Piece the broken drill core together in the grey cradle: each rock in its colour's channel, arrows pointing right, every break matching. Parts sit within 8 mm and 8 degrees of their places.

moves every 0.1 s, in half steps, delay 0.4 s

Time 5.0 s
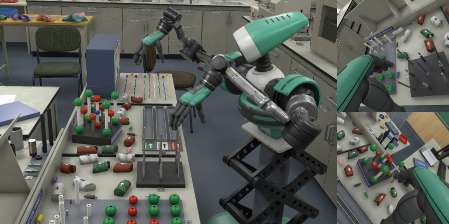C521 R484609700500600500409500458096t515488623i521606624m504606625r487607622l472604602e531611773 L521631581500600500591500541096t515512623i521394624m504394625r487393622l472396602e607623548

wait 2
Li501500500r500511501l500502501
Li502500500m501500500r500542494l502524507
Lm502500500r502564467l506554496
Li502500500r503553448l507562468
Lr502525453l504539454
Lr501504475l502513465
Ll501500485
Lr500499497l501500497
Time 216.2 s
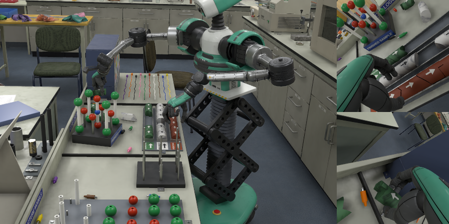C521 R416669771515599509447500585031t515524624i524569625m506570625r491540560l479540554e460606822 L513667675501600498600499505043t515482625i524425625m507424626r490460566l478461559e614602647

R575492415500568500500t501510498l500501499e512486422
R575494415499568498500t501512498m499495499r499501499e513488426
R575496415499566498500m500495498r500502499e517482433 L500500500
R573496417499566498500e518480440
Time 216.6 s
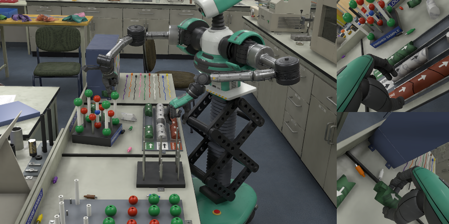C521 R429666756517599502485500599032t515523624i524569625m507570625r491541557l479541552e459601804 L514665668500600500600500505043t515482625i524425625m507424626r490460566l478461559e620601649

R575498415499568498500t501511498e517492452
R575498415499568498500t501510498m500496499e514504464
R575502415499568498500
R576504417500568500500i499494499
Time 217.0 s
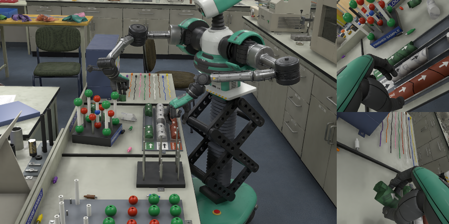C521 R446665737516599494537500593032t515523624i524569626m506570625r490543556l478542551e462597789 L514666668499600500600501505043t515482625i524425625m507424626r490460566l478461559e620601649

R576506417498568501500t501509498
R579508417497568500500
R573514422497564500500i499495498
R567516430497558500500
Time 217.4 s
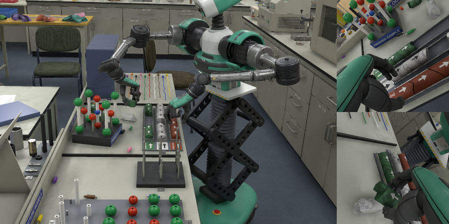C521 R461665719512599487575500566032t515523624i524569626m506570625r490543556l478542551e465597780 L514665668499600500600501505043t515482625i524425625m507424626r490460566l478461559e620601649

R553518445497548500500t501510498
R539518459497536497500t501513497i499493498m500495498
R520512478499520498500t502516496i499491498m499493497
R508504491497508500500t502517496m499492497
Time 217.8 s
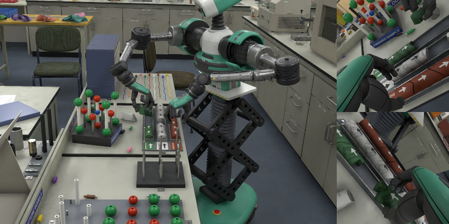C521 R474667704505599484595500531032t515523624i524569626m506570625r490543556l478542551e466599778 L514666668499600500600501505043t515482625i524425625m507424626r490460566l478461559e620601649

Rt502518496i499490498
Rm500492498
R500500500
R502508499502496499500t501517496
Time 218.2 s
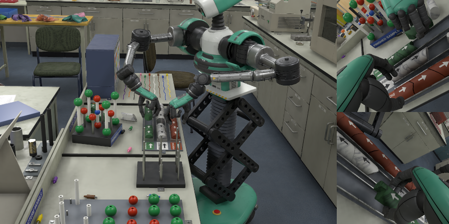C521 R482670695501599483600500505032t515523624i524569625m506570625r490543556l478542551e467601776 L514666668499600500600501505043t515482625i524425625m507424626r490460566l478461559e620601649

R503516497502492499500
R503520497502492499500t501515496i499492498m500494498
R502520499t501514497
R500520500t501513497
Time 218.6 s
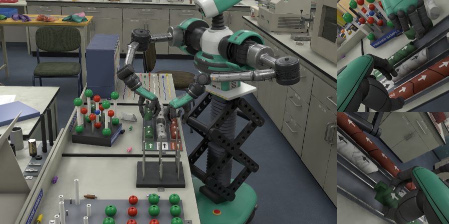C521 R482670695501598482600500505031t516523624i524569625m506569625r490543556l478542551e466601777 L514665668499600500600501505043t515482625i524425625m507424626r490460566l478461559e620601649

R500520500
R502520496t500513497
R501520492t500510498i499495499m500496499
R499514490t500503500i500498500m500499500
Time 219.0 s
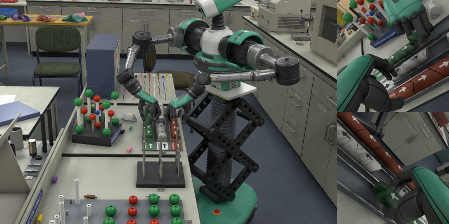C521 R482675694503599483600499509032t515523624i524569625m506569625r490543556l478542551e468604774 L514666668499600500600501505043t515482625i524425625m507424626r490460566l478461559e620601649

R501508492t500499500i500501500m500501500
Ri500501500m500501500
Rt500499500i500502500m500502500
Rt500498500i500502500m500503500
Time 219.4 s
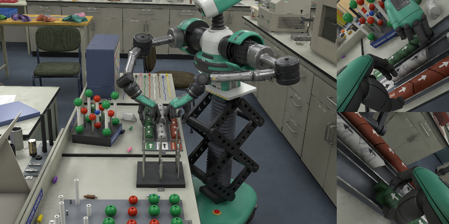C521 R482679693503599483600499509032t515523624i524569625m507570625r490543556l478542551e469606773 L514665668499600500600501505043t515482625i524425625m507424626r490460566l478461559e620601649

Rt500497500i500504500m500504500
Rm500504500
Rm500503500
Rm500502500
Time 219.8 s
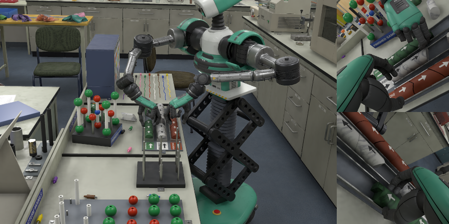C521 R482680692503599483600499509035t515521624i524571625m507571625r490543556l478542551e470607771 L514665668499600500600501505043t515482625i524425625m507424626r490460566l478461559e620601649

R501498502m500502500
R500488503 L493500504
R501474504t500498500i500502500m500503500r500499502l500499501 L485500507
R498458507r500498504l501498503 L476502512500498500500
R495452510500498500500i500502500m500501500r500496505l501498506 L472502516
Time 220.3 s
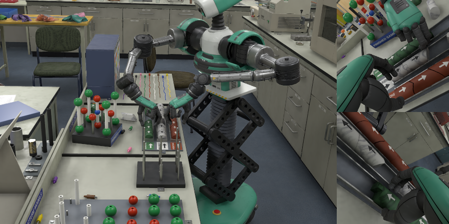C521 R482680692503599483600499509042t515518624i524575625m507575625r490543556l478542551e470607771 L514665668499600500600501505043t515482625i524425625m507424626r490460566l478461559e620601649

R485460516502482499500r500498506l500500504 L470502517500496500500
R471472522503464500500r500499503l500499503 L470502517500494500500
R455480530504446499500r500500502l500500502 L470502517500492500500
R445484537504432499500r500500502 L469502516498492501500
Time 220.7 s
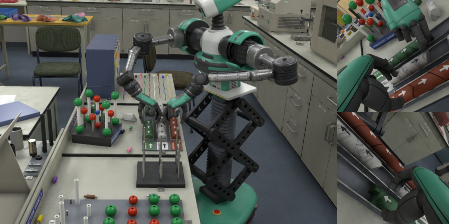C521 R482675693502599483600499509045t515517624i524576625m507578625r490542557l478541552e469605773 L511666669499600500600501505043t515482625i524425625m507424626r490460566l478461559e617601648

R441488542506426500500l500500502 L469502516498492501500
R441490542506424500500r500500502 L470502517501490502500
R441492542507424502500r500500502 L472500519501490502500
R441494542505422503500l501500501 L472500519498490501500e456496495
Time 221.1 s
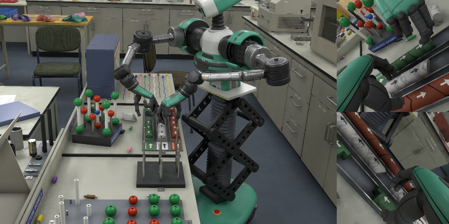C521 R478669697505599485597499526046t515517624i524577625m507578625r490540562l478540557e470602771 L506666673500600500600500509043t515482625i524425625m507424626r490460566l478461559e608602645

R441496542505422503500 L470502517498488501500
R440498543507424505500 L470502517500486500500
R441498542505424506500 L470502520500486500500
R441498542504424505500 L470500520500486500500
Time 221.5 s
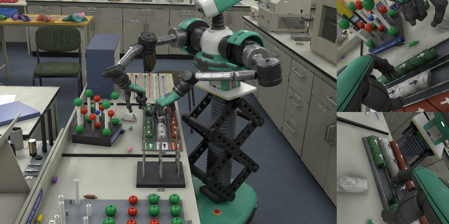C521 R466666705512599492571497570046t515517624i524577625m507578625r490540565l478540559e477603762 L500667676499600500599501515043t515482625i524425625m507424626r490460566l478461559e600602644

R443500544504424505500 L472500519498486501500
R443500544502424506500 L472502519498484501500
R444502542502424506500 L472504519498484501500
R444502542502424506500 L470504520500482500500
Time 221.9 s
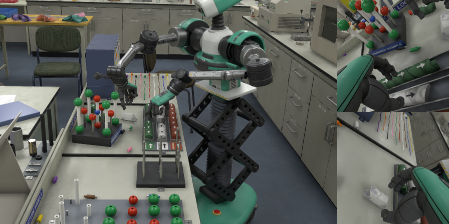C521 R455666715512599502526495597046t515517624i524577625m507578625r490540566l479540559e476600762 L494667680499600500597501524043t515482625i524425625m507424626r490460566l478461559e590602644

R444504542500426506500 L472502519500482500500
R444502545500426506500e476452573 L472504519500482500500
R445504547500426506500e475466587 L472504519498482501500
R445506547498424504500e469496608 L472504519498482501500
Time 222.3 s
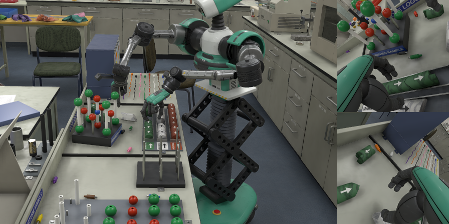C521 R441666725505599509466493594046t515517624i524577625m507578625r490540566l479540559e470591772 L487668684498600499594502535043t515482625i524425625m507424626r490460566l478461559e581604645

R444512545498424504500e470516622 L472504519500482500500
R444514545497426505500e480526627 L470504520500480500500e450502519
R448514541495430504500e490534624 L470504520498480501500
R453516540495436504500e501532615 L473504521498482501500
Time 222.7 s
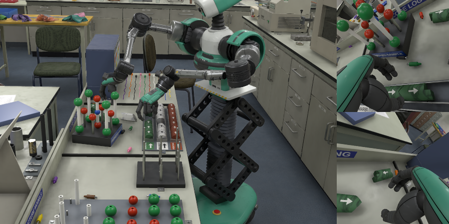C521 R429667734496599509423491563046t515517624i524577625m507578625r490540566l479540559e464583788 L481669688498600499588502547043t515482625i524425625m507424626r490460566l478461559e570605647

R460516534495448504500e507522589 L473504521500482500500
R471516525497462503500e508514559 L472504519500482500500
R482512513498480501500 L473506518500482500500
L476504515498484501500
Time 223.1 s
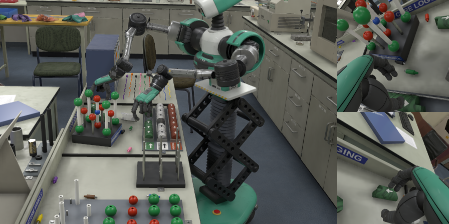C521 R418670743490599504402490516046t515517624i524577625m507578625r490540566l479540559e460587813 L475670692498600499581502559043t515482625i524425625m507424626r490460566l478461559e560606651

L482502513498488501500
L488500510501492502500
L492500506
L498500501500498500500
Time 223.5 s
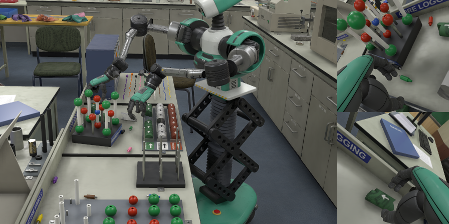C521 R413673748488599499401488488046t515517624i524577625m507578625r490540566l479540559e461591826 L470671696498600498574502568043t515482625i524425625m507424626r490460566l478461559e551608657

L500500500
hold
Li500499500
Lt515493500i501490500m500495501r500500501
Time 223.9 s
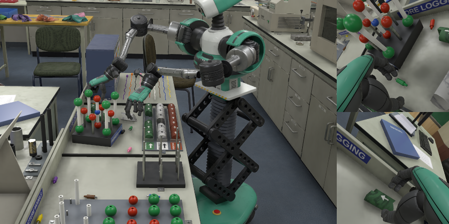C521 R412673748488599498402488487046t515517624i524577625m507578625r490540566l479540559e461591826 L466671698498600499568503573043t515482625i524425625m507424626r490460566l478461559e547609660

Lt540474493i502466495m500475502r500500517l501501506
Lt552452478i502448484m499452497r496473548l497492530
Lt538437461i502449476m498437482r492421546l487459544
Lt502435454i501465477r493402517l478425525
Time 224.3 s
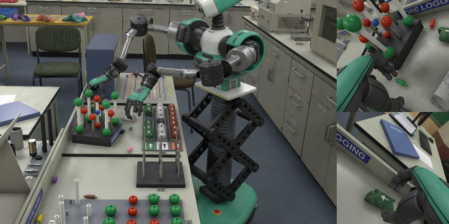C521 R412673748488599498402488488046t515517624i524577625m507578625r490540566l479540559e461591826 L466671698498600498568503574043t516482625i524424625m507424626r490460566l478461559e547609660

Lt487456468i501482485m498471480r496424488l482426498
Lt490481485i500495496m499493494r500467482l492459487
Lt496497499i500502502m499508506l500488492
Lt496508510i502508507m500552521r501522513l501505504
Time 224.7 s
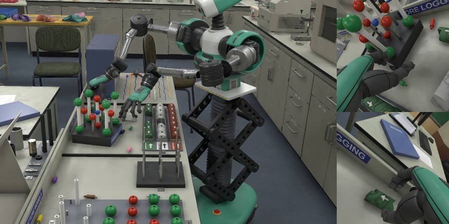C521 R412673748488599498402488488046t515517624i524577625m507578625r490540566l479540559e461591826 L466671698498600498568503574046t572429598i526369608m506367619r484414621l471442600e547609660

Lt488515516i501519515m501596497r505576512l508542514
Lt479520516i502525517m501594456r507600474l517576492
Lt479517512m500557442r506575442l517570462
Lt485508503i501512506l516537453
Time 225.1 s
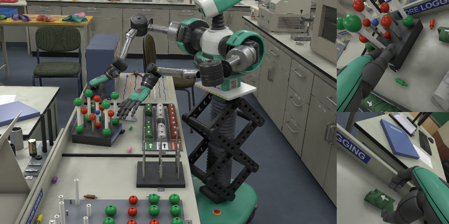C521 R412673748488599498402488488046t515517624i524577625m507578625r490540566l479540559e461591826 L466671698498600498568503574024t560399576i527362602m504358612r483361602l459383591e547609660

Lt493504500i500505502l507507470
Lt499502500m500500493r500499494l500500492
L500502500t500502500m500499495r500500498l500500497
R500510500 L500514500r500499499
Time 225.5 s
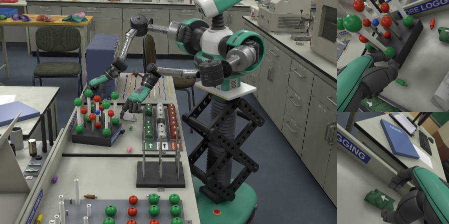C521 R412673748488599498402488488046t515517624i524577625m507578625r490540566l479540559e461591826 L466671698498600498568503574000t537419595i529387620m505460575r490464573l477462575e547609660

R499520498 L500530500t500501500
R499530498 L500542500t499500500l500500498
R496534498 L502544499
R494532500 L500540497
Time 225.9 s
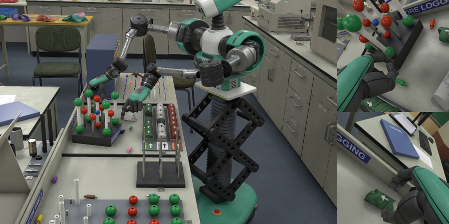C521 R412673748488599498402488488046t515517624i524577625m507578625r490540566l479540559e461591826 L466672698498600498568503574000t533421594i529390621m505460565r490463559l478463557e547609660

R497528500 L500534497l500499499e498510504
R498520501 L500524497
R500514500499498498500 L500516497
R503506500499498496500 L502508499
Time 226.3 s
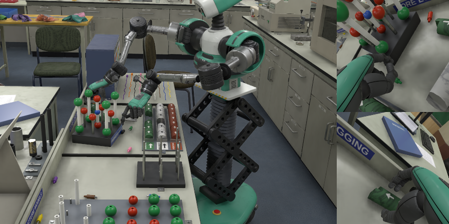C521 R411679747488599499402488488046t515517624i524577625m507578625r490540566l479540559e461593824 L466680698498600498568502574000t532422594i529390621m505460564r490462559l478463555e547613661

R504502502501500492500t500503500i500497500m500497500
R504500502504500486500t500505500i500495500m500495500e500502500
R503500500503500482500i500499500e500510503
R503500500501500486500t500504500i500501500m500502500
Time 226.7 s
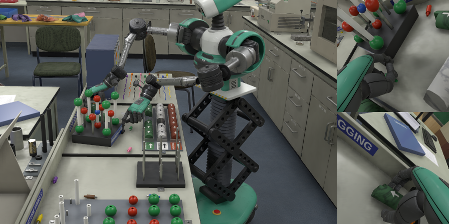C521 R411683747488599498402488487046t515517624i524577625m507578625r490540566l479540559e460595823 L466684698498600498568503574000t532422594i529390621m505460564r490462559l478462554e547615662

Rt500504500m500503500
Rt500501500i500498500m500498500
Rt500510498i499492499m499492499r500500499l500500499
Rt500502500i500497500m500498500r500500501l500499500
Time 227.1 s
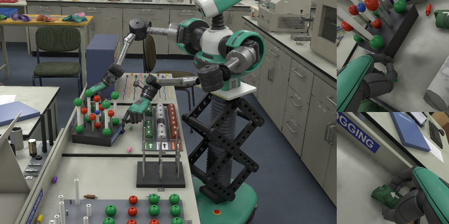C521 R412683748497600500401497487039t515520624i524574626m507574625r490540566l479540559e460596823 L466685698498600498568503574000t532422594i529390621m505460564r490462559l478462554e547615662

R500500500m500499500
Rt501512497i500494499m500495498r500501499l500500499
Rt502524492i499488497m499488496r500500497l500500497 L506500498
Rt503529490i498485496m499486495l501500497 L510502497
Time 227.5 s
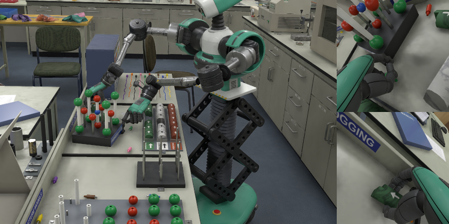C521 R412683748500600499401500487035t515524624i524574625m506573625r490540566l479540559e460596824 L466685698498600498568503574000t532422594i529390621m505460564r490462559l478462554e547615662

Rt502526491i498486497r500500497l501501497 L513502494
Rt502525492m500487496r500500497 L512500492
Rt502524492r500500497l500500498 L513500491
Rt502522493i499488497m500489497r500500497l500500498 L515500490
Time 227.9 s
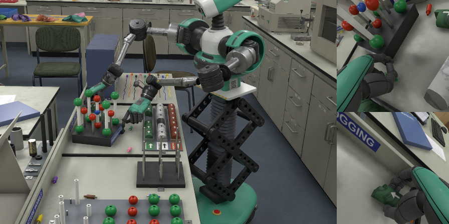C521 R412684748500600499401500487031t515527624i524572625m506572625r490540564l479539557e460597823 L467685697498600498568503574000t532422594i529390621m505460564r490462559l478462554e547615661

Rt502520494i499489497m500490497r500500497l500500498 L515500487
Rt501518495i499490498m500491498l500501498 L517498486
Rt501517495i499491498m500492498r500501498l500501498 L518498484
Rt501516496i499492498 L520498483
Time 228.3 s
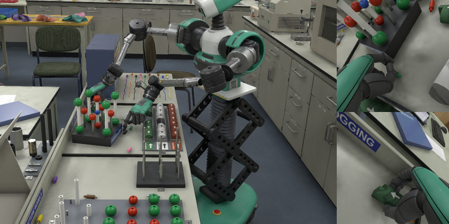C521 R412684748500600499401500487031t515526624i523572625m506572625r491540561l479540555e460597823 L469685696498600498568503574000t532422594i529390621m505460564r490462559l478462554e549615660

Rt501515496r499501498l500501499 L519500482
Rr499501499l500501499 L516500481e517490489
Rm499493498 L513500481
Rt501516496r500502499 L509498482
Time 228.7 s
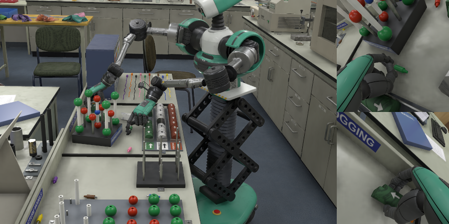C521 R412684748500600499401500487031t515526624i523572625m507572625r491540558l479541552e460597823 L473685693498600498568503574000t532422594i529390621m505460564r490462559l478462554e553615657

Rm500492498 L506500482
Rt501517495i499491498 L502498487
L500494494
L501488502
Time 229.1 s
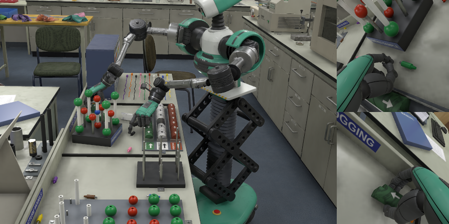C521 R412684748500600500401500487031t515526624i523572625m506572625r490541557l478542551e460596823 L475685689498600498568503574000t532422594i529390621m505460564r490462559l478462554e556613655

L504470505
Rt502518495m499491497 L505452503
L509440498
L510442494e514470488
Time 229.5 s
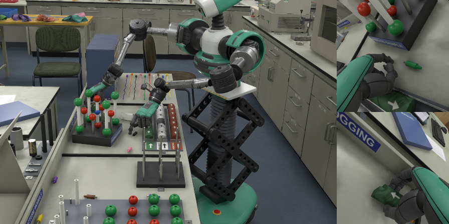C521 R412684748500600500401500487031t515526624i523572625m507572625r490543556l478542551e460596823 L476685687498600498568503574000t532422594i529390621m505460564r490462559l478462554e558613653

L509462492
Rt501519494i499490498
hold
hold
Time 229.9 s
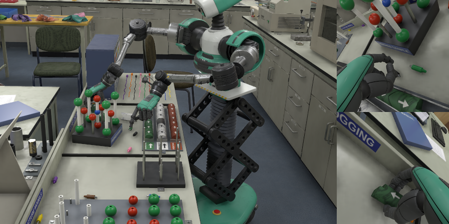C521 R412684748500600500401500487031t515526624i523572625m506572625r490543556l478542551e460596823 L477675687498600498568503574000t532422594i529390621m505460564r490462559l478462554e560610652

Lt500502502
L501498502t499516515i499501501m500502512
Lt494548531i497503502m500490540r500500502l501500501
Lt488574528i495505503m500459557r500499505l501499503
L500500500t486573514m501435547
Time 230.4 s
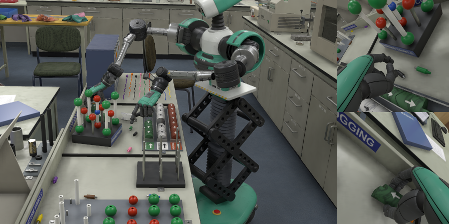C521 R412684748500600500401500487031t515526624i523572625m506572625r490543556l478542551e460596823 L478672686498600498568503574000t532422594i529390621m505460564r490462559l478462554e561607651

Lt487549500i498502501m501443522l501500502
Lt493524496m501468503l500500502
Lm501489499r500499501
Lt499504499m500496500r500499501
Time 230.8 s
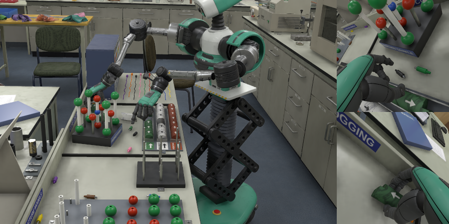C521 R412684748500600500401500487031t515526624i523572625m506572625r490543556l478542551e460596823 L478672686498600498568503574024t528462623i526392623m505452603r490462561l478462556e561607651

Lr500499501l501499501
Lr500499502
hold
hold
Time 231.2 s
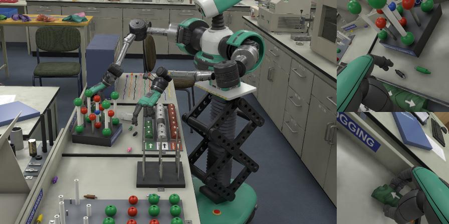C521 R412684748500600500401500487031t515526624i523572625m506572625r490543556l478542551e460596823 L478672686498600498568503574096t516512623i524394624m506394625r490460564l478462559e561607651

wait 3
R500486500 L496486495500518500500t500490501i500510501m500506500
R500472500 L489474491499536498500t500484501i500516501m500511500
R500454500 L484472487497554497500t500484501i500515501m500512500
R504448499502504499500 L481480484496566495500t500487500i500513500m500512500e537476485
R515452490502516499500 L480490483496572495500t500487500i500513500m500512500e535480486
R532466478500534500500 L477496483496574498500t500486500i500512500m500512500e526484491
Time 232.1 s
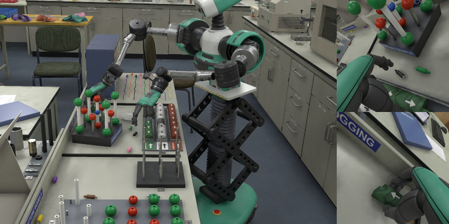C521 R412683748500600500401500487031t515526624i523572625m506572625r490543556l478542551e460596824 L478671686498600498571503571096t515511623i524397625m506395625r490460566l479461559e562607650

R545478472500552500500 L480506483496570498500t500487500i500512500m500512500
R551480470500564500500 L480508483497566500500t500490500i500512500m500512500
R553488473502568499500 L486516486497560500500t500491500i500505500m500512500
R551492477500570500500 L487518488496550501500t500498500i500505500m500511500
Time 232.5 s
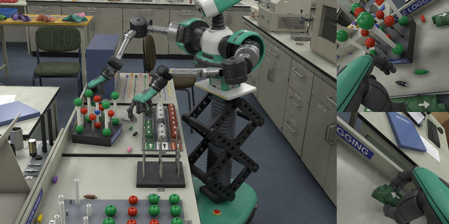C521 R412675747500600500401500489031t515526624i523572625m506572625r490543556l478542551e461593825 L474667683500600496591502540068t515494624i524414625m506408625r490460566l479461559e569602648

R551496480500572500500t500519494m500490497 L489522491496538501500t500498500m500505500
R550498484502572499500 L492522494497528500500i500502500
R550500484502570499500 L497514497500516500500t501489498i499506499m500504498r500500498l500500499
R548502485502570499500e509518437 Lt499500500i500501500m500501500r499500500l500500501
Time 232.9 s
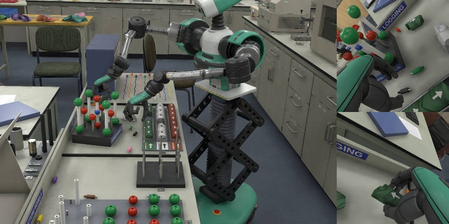C521 R422670741500600500405500532031t515526624i523572625m506572625r490543556l478542551e459592812 L470669680499600493599500488035t515478624i524430625m506425625r490460566l479461559e571602647

R548502485500570500500e514500436 Lt500492498i499504499m500505499r500500499l500500499
R548500485500572500500e518486438 Lt499503501i500497501m500499501r500500501l500500501
R547498484500570500500e517490446
R546500487500570500500e515496456 Lt500504501
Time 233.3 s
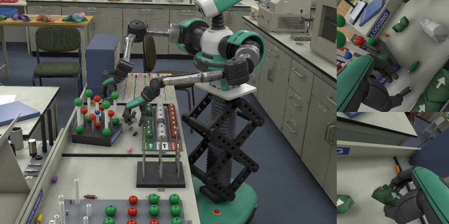C521 R432669738500600500432500574031t514526624i523572625m506572625r490543556l478542551e460595798 L468673678497600492595500467028t515475624i524433625m506431625r490460566l479461559e570603647

R546500487499570498500e511504467
R545498485499570498500e509510477
R546498487499570498500
R548498485500570500500
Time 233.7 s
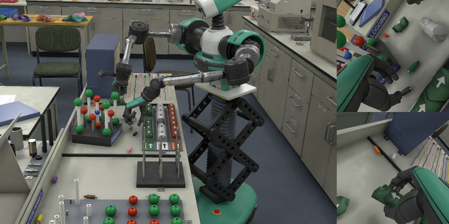C521 R442670734500600500476500597031t514526624i523572625m506572625r490543556l478542551e463594786 L468673678497600492594500467024t515472624i523433626m506433625r490460566l479461560e570603647

R548496485500570500500
R548498485500570500500
R548498485499570498500t502519495
R550498484499570498500
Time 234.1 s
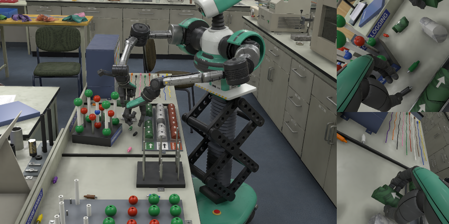C521 R451670731500600500525500597031t514526624i523572625m506572625r490543556l478542551e465596781 L468673678497600492594500467027t515474624i523432626m506432625r490460566l479461560e570603647

R550496484499570498500
R553496482499570498500
R553498482500566500500
R551500483500562500500
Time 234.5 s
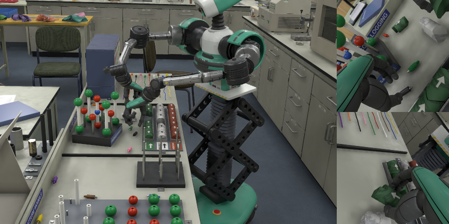C521 R460670728499600500564500577031t514526624i523572625m506572625r490543556l478542551e464599783 L468673678497600492594500467027t515474624i523432626m506432625r490460566l479461560e570603647

R548502485499550498500t502518495i500491498m500491497
R542502488497536500500
R526500494497520500500
hold
